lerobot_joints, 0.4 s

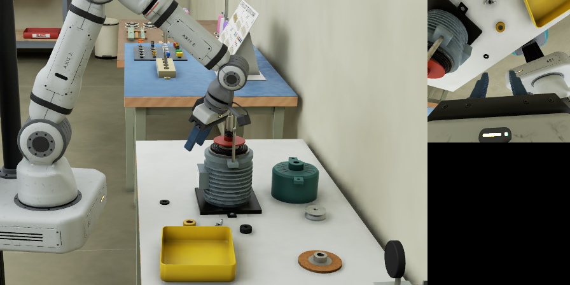R joints -6 15 115 16 74 26, 416 98 945, -41 22 -88, -46 -89 0, 42. Torso joints 407. Base. Camera 558 -1609 1531, -5 95 -32, 100 6 3
{"j1.pos": -6.4, "j2.pos": 15.5, "j3.pos": 114.6, "j4.pos": 15.7, "j5.pos": 74.2, "j6.pos": 26.0, "grip.pos": 38, "t1.pos": 406.7, "forward.pos": 0.0, "left.pos": 0.0, "turn_left.pos": 0.0}

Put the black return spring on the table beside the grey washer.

{"j1.pos": -16.0, "j2.pos": 18.4, "j3.pos": 97.2, "j4.pos": 11.4, "j5.pos": 90.2, "j6.pos": 21.5, "grip.pos": 38, "t1.pos": 406.7, "forward.pos": -0.1, "left.pos": 0.0, "turn_left.pos": 0.0}
